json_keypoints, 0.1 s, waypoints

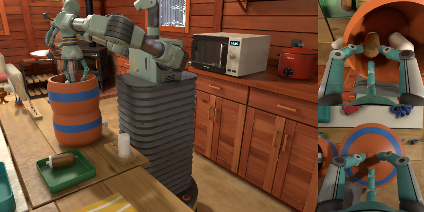R 476 -295 428, 54 2 -84, -39 -88 -27, 28, tips 0 -21 145, 21 13 146, -17 11 145. L 475 43 310, -1 8 -100, 52 -85 -7, 41, tips 0 28 146, 25 -14 147, -25 -14 146. Base. Camera 794 1104 579, -55 -76 -35, -81 59 0
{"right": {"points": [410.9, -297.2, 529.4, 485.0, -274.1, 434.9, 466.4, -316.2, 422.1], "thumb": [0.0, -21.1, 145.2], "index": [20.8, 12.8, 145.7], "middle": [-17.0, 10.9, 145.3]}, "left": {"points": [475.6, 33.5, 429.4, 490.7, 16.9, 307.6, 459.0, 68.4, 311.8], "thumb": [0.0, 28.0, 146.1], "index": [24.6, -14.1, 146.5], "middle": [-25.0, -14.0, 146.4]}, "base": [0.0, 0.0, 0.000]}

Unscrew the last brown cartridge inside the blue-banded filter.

{"right": {"points": [410.4, -297.2, 531.4, 481.8, -280.7, 434.9, 469.0, -309.7, 426.1], "thumb": [1.0, 2.0, 133.1], "index": [-20.4, -8.1, 112.7], "middle": [23.8, -8.2, 108.3]}, "left": {"points": [475.4, 33.0, 429.2, 464.9, 13.0, 307.3, 485.0, 71.2, 311.7], "thumb": [0.0, 28.1, 146.1], "index": [24.5, -14.3, 146.7], "middle": [-25.1, -14.0, 146.3]}, "base": [0.0, -0.6, 0.000]}
